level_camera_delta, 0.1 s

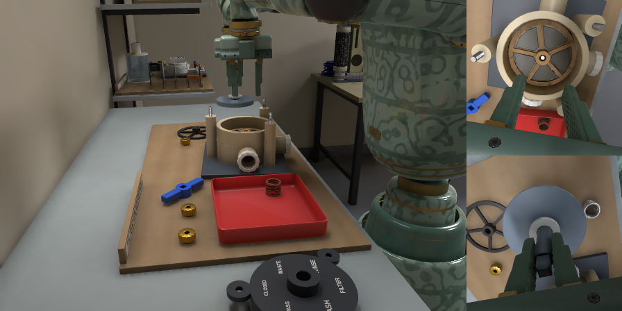R 1 209 1098, 0 100 0, 100 0 2, 17. L 28 184 857, 2 100 1, 100 -2 2, 41. Base. Camera 372, -1 37 93, 100 2 0

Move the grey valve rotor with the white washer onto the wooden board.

R497538535500500500483 L498501506501500501500 B500500500
